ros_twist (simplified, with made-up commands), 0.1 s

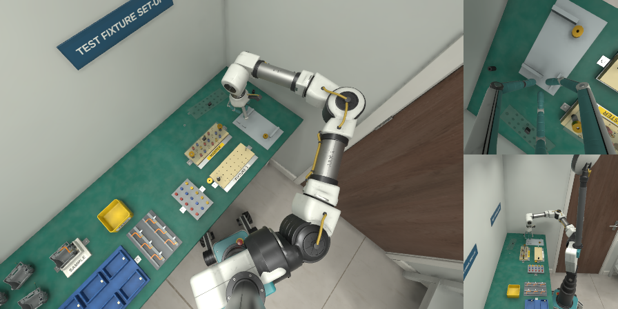R 632 -308 73, 9 -21 -97, -41 88 -23, 24, tips 0 -19 200, 17 9 199, -16 9 200. Base. Camera 154 -31 936, 33 -15 -93, -42 -91 0

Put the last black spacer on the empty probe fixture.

twist: {linear: {x: 0.194, y: -0.194, z: -0.033}, angular: {x: -0.16, y: -0.07, z: 0.04}}
gripper: {position: 0.025}
thumb: {thumb_x: 0.000, thumb_y: 0.000, thumb_z: 0.000}
index: {index_x: 0.000, index_y: 0.000, index_z: 0.000}
middle: {middle_x: 0.000, middle_y: 0.000, middle_z: 0.000}
cmd_vel: {linear: {x: 0.000, y: 0.000}, angular: {z: 0.00}}
